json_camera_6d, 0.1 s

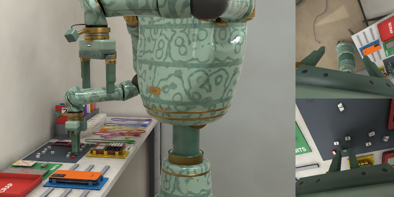R -291 203 1698, 0 99 16, 16 -16 97, 21. L -130 -32 1091, 0 99 16, -61 -12 78, 110. Base. Camera 503, 0 -99 -16
{"right": {"position": [-0.291, 0.203, 1.698], "rotation": [-0.986, -0.026, 0.162, 0.164, -0.156, 0.974], "gripper": 0.021}, "left": {"position": [-0.130, -0.032, 1.091], "rotation": [-0.790, 0.101, -0.604, -0.613, -0.124, 0.780], "gripper": 0.110}, "base": [0.000, 0.000, 0.000]}

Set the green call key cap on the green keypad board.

{"right": {"position": [-0.290, 0.207, 1.699], "rotation": [-0.987, -0.027, 0.162, 0.164, -0.156, 0.974], "gripper": 0.021}, "left": {"position": [-0.130, -0.032, 1.091], "rotation": [-0.790, 0.100, -0.605, -0.613, -0.124, 0.780], "gripper": 0.110}, "base": [0.000, 0.000, 0.000]}
